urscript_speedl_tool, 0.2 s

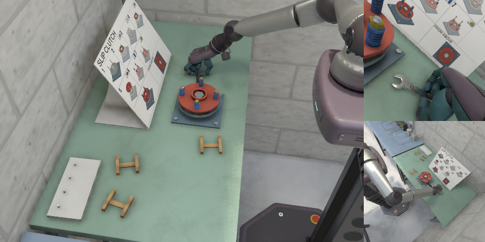R 58 1019 1203, -6 100 0, -100 -6 4, 6, tips 17 32 106, 18 63 108, 6 43 74, -10 40 66, -22 39 59. Base. Camera 1875, 0 73 69, 100 0 0

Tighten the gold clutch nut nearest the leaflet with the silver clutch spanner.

speedl(in_tool([0.000, -0.001, 0.004, 0.00, 0.00, 0.00]), a=5)
rq_move(254)
set_thumb([-0.003, 0.020, 0.005])
set_index([0.000, -0.026, 0.001])
set_middle([0.000, 0.000, 0.000])
set_ring([0.000, 0.000, 0.000])
set_little([-0.001, 0.000, 0.006])
set_base([0.000, 0.000, 0.00])
